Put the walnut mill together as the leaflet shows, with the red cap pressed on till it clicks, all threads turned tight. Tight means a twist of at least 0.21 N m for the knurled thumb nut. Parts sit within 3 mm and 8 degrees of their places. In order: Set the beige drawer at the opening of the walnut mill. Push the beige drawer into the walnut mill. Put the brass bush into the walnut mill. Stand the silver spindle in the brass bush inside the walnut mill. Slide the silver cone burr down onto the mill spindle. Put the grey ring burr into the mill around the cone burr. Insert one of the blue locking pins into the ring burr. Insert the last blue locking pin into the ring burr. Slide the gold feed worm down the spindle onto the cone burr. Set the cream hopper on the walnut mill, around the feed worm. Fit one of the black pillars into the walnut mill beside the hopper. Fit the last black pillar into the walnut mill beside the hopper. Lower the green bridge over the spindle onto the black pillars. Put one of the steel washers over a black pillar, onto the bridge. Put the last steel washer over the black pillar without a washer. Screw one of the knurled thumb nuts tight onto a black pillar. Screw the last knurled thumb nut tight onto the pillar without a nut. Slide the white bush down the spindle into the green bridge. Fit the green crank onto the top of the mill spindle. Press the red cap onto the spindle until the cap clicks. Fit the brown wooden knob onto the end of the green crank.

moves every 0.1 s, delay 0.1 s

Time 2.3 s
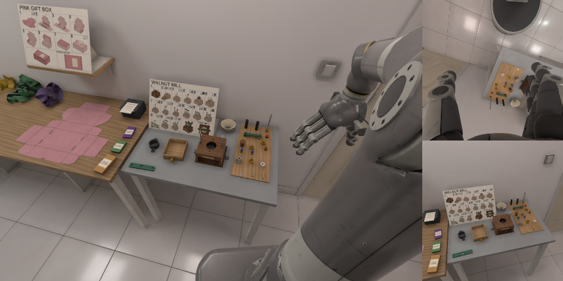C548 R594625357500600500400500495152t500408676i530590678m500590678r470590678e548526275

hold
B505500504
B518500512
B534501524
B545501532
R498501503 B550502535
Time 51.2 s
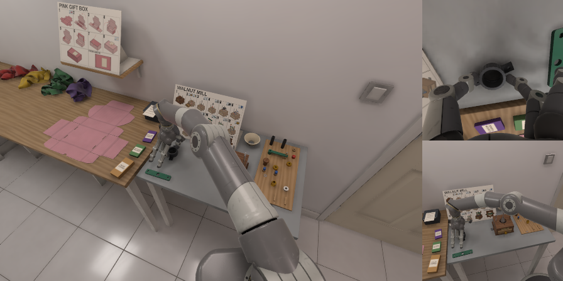C548 R447717426499600498439498421056t500458676i530624657m500538678r470624657e499615349

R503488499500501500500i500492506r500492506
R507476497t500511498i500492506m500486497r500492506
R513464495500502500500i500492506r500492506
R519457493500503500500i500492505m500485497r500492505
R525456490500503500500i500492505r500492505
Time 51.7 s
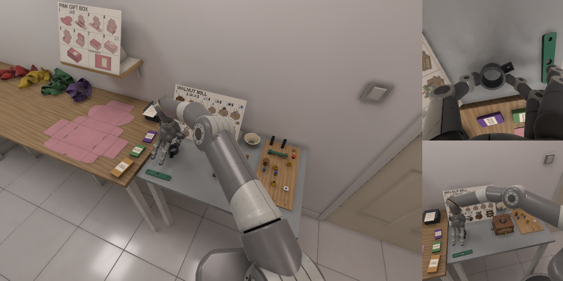C548 R450708424499600499438498422052t500461676i530612667m500537678r470612667e503604349

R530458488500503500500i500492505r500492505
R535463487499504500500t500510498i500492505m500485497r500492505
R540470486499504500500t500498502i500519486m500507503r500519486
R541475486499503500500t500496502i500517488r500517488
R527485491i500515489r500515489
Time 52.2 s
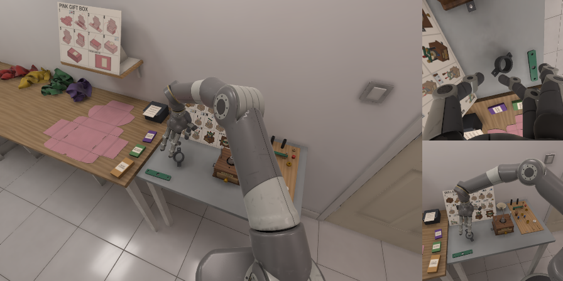C548 R467687418498600500433499426031t500469674i530605671m500524676r470605671e519576344

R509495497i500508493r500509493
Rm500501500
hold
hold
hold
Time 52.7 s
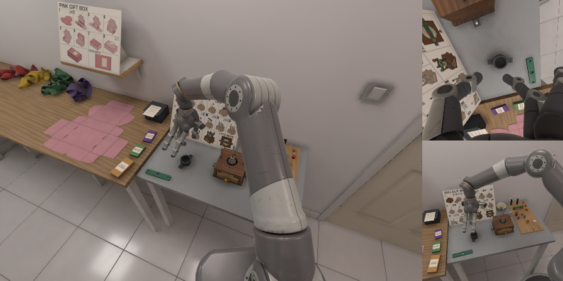C548 R474683415498600499432498427043t500466676i530624657m500532678r470625657e523571341

hold
hold
R498507498500504500500t500492500m500508500
R495517496500508500500t500486500m500514500
R491525495500512500500
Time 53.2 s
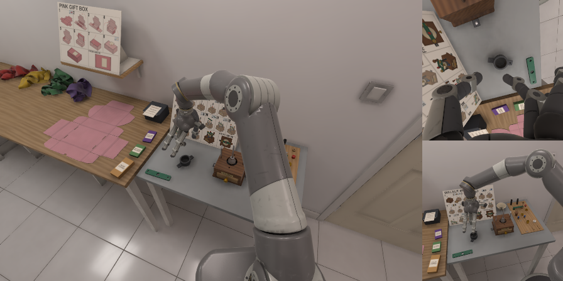C548 R473684415498600499430498428046t500465676i530624657m500534678r470625657e523571342

R490530494500515500500t500491500
R489533493500516500500
R489534493500516500500
R490531494500515500500
R493527495500512500500
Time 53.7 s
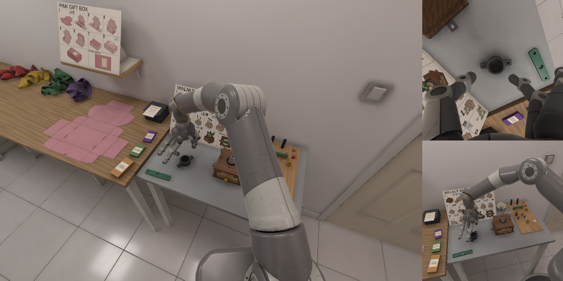C548 R467701412498600499413498450070t500452676i530624657m500546678r470625657e516579344

R496521497500508500500
R499515499
R500508500
hold
hold
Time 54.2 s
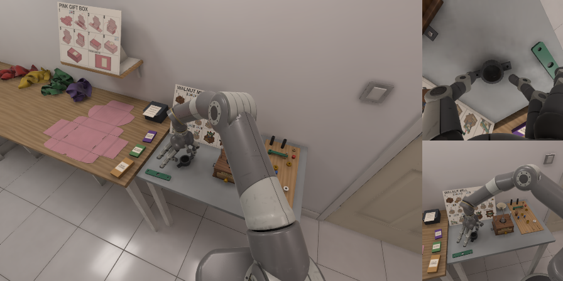C548 R465712410498600499408498462071t500452676i530624657m500546678r470625657e513584346

hold
R500506500
R500512500501501501500
R500513499
R501509499500500500500
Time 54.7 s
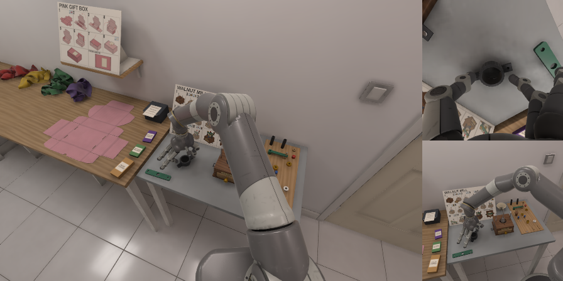C548 R465715410498600499407498463071t500452676i530624657m500546678r470625657e513586347

R501505500
hold
hold
hold
Rt500508500m500491500
Rt500512500m500488500
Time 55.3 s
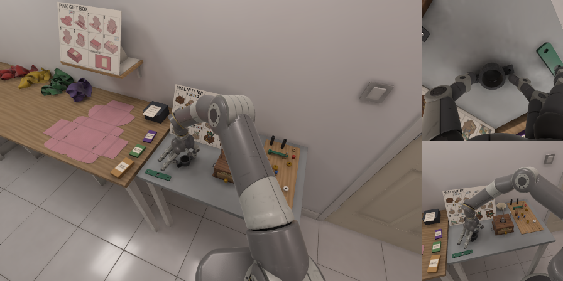C548 R466717410498600499407498462070t500452676i530624657m500546678r470625657e513587347

Rt500512500m500488500
Rt500503500m500497499r500499501
Rt500504499i500497503m500492498r500497503
Rt500507498i500493505m500486496r500493506
R501494499t500509498i500492506m500485496r500491507
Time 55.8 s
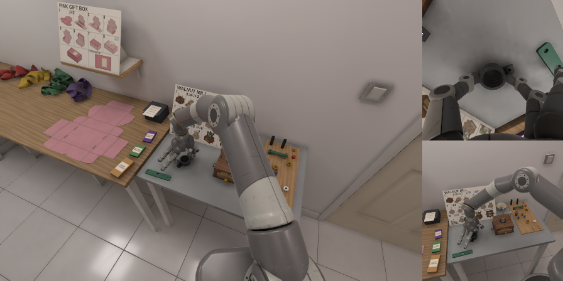C548 R466717410498600499407498462055t500459676i530623658m500538678r470623658e513587347

R505482499500499500500t500510498i500492506m500484496r500492507
R511469497500497500500i500492505r500492506
R518459495500495500500i500492505m500485497r500492506
R523454493500493500500i500492505r500492505
R526453492500493500500i500494504r500493505
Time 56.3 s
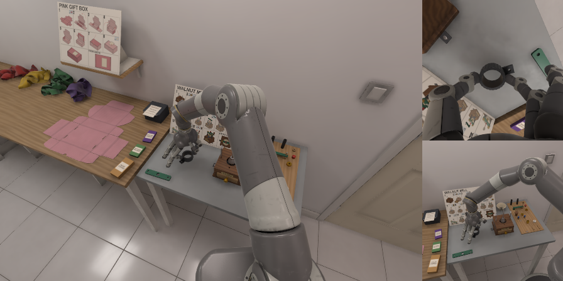C548 R471703408498600500410498457053t500460676i530610667m500537678r470611668e517578344

R530455492499493500500i500494504r500494503
R533458492499493500500i500494504r500495503
R537461492499493500500i500494504r500499500
R539464492499493500500i500494504r500497502
R541465492499493500500i500493504
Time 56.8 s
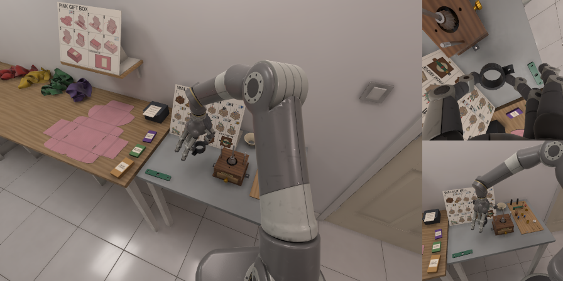C548 R489680404497600500417498445053t500460676i530601673m500537678r470604672e531559333

R542466492499493499500
R543466492499493499500r500499500
R542466492499493500500
R542475492499493500500
R543490492500492500500i500499500r500498501
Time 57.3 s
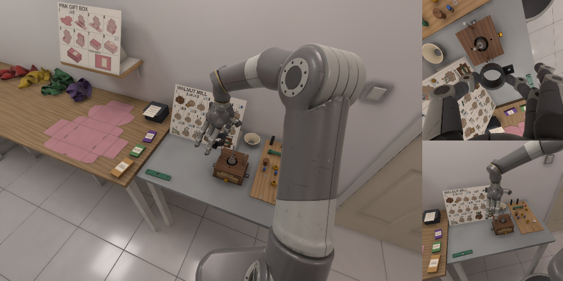C548 R512662399498600499425498434053t500460676i530596676m500537678r470601674e544546320

R537510493500492500500
R526529495499494499500r500496502
R513541497499497499500
R504544499500499500500
R501541499
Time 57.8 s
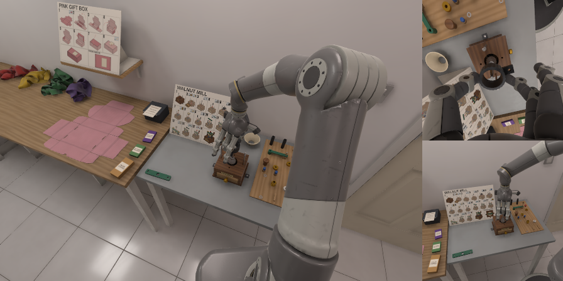C548 R526675396498600498432497426053t500460676i530594676m500537678r470597676e551547319

R501537499
R500529500
R499520500
R500512500
R500509500
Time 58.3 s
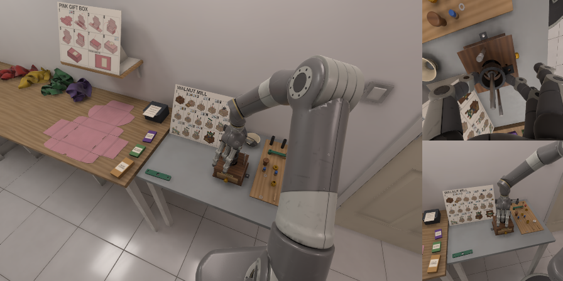C548 R526691396498600498432497426053t500460676i530594676m500537678r470597676e552555328

R500506500
hold
hold
hold
hold
R501502500
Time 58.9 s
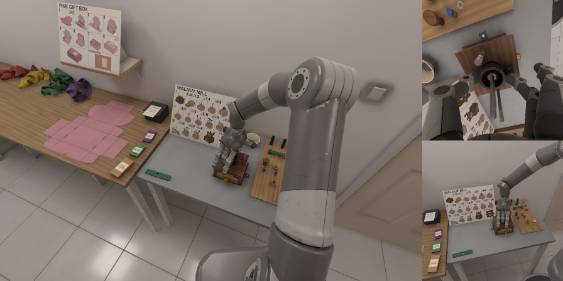C548 R526694396498600498432498426053t500460676i530594676m500537678r470597676e552556330

R501504499501501500500
R501505499
R500504499501501500500
R500505499
R500505500
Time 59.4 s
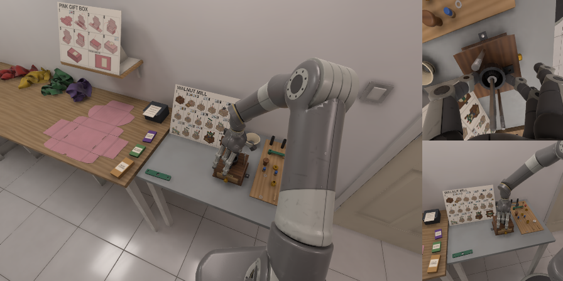C548 R527696396498600500431498427053t500460676i530594676m500537678r470597676e552557330

R500503500
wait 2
R500500500t500505499m500492499
Rt500499500m500499500
Rt500498500m500501500
Rt500497500m500503500
Rt500497500m500504500
Rt500495500i500509496m500506500r500508496
Rt500496500i500517491r500516490
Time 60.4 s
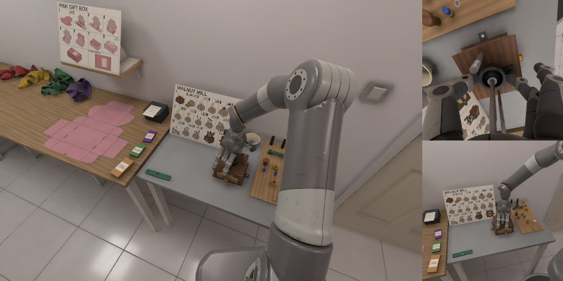C548 R527698396498600500431498427059t500457676i530594676m500540678r470597676e552558331

Ri500517491r500516490
Rt500499500i500516489r500515489
Ri500514490r500513490
R500494501500501500500i500511491r500510492
R501484503500504500500i500507494r500507495
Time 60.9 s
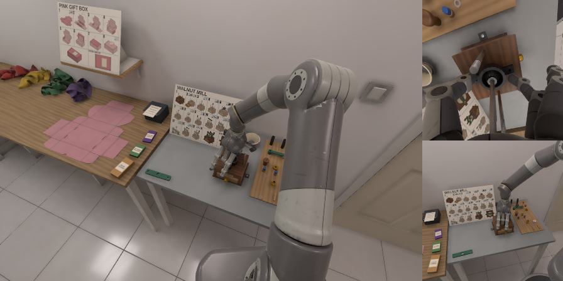C548 R527698396498600500431498427067t500454676i530617663m500544678r470617663e552558331

R503474511500512500500i500504497r500504497
R506468521500523500500
R511468525499530501500
R516472523499533501500r500501499
R526479514500535501500
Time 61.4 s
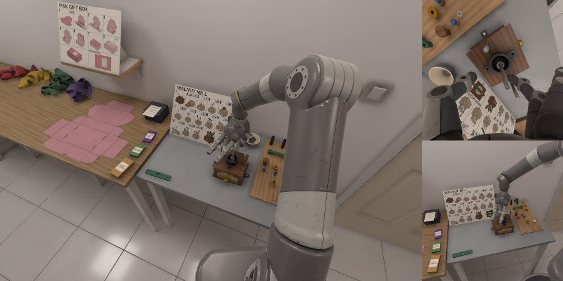C548 R530684404497600500412498452067t500454676i530625657m500544678r470623658e551554328

R534487504500535501500
R542494496500534500500
R546499491500534500500
R546503489500534501500
R544506487500534501500
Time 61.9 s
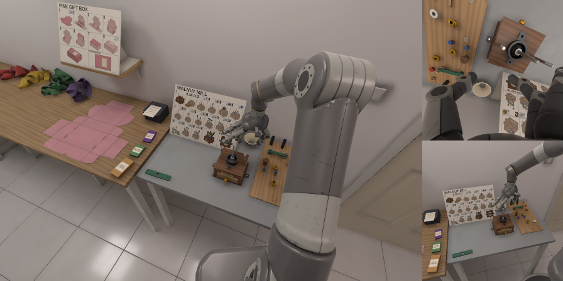C548 R549678405497600502402497517067t500454676i530625657m500544678r470623659e553551324

R537515486500534501500
R528525484500534500500
R520532484499532500500
R514533485500528500500
R509529488500521500500
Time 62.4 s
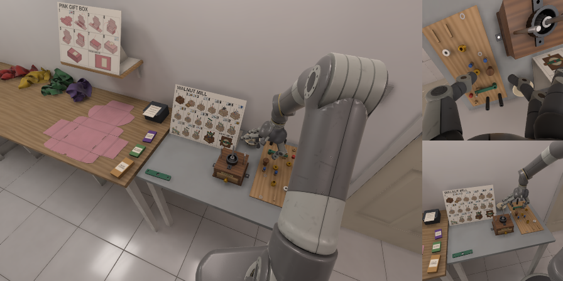C548 R567688397497600504433495574067t500454676i530625657m500544678r470623659e557552324

R504523492500512500500
R501514497500505500500
hold
R500500500
hold
